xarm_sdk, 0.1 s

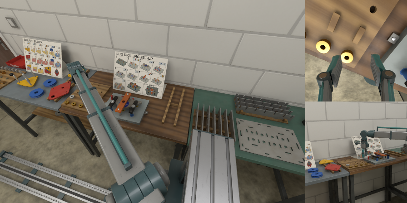R 611 -456 105, -1 0 -100, -86 -52 1, 48. Base. Camera -21 93 786, 20 -67 -72, -96 -29 0
arm.set_servo_cartesian([611.0, -456.2, 104.7, 179.5, 0.0, -58.9])
arm.set_gripper_position(423)
base.move(0.0, 0.0, 0.0)

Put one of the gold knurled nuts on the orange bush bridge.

arm.set_servo_cartesian([679.6, -442.4, 93.6, 180.0, -0.2, -49.6])
arm.set_gripper_position(427)
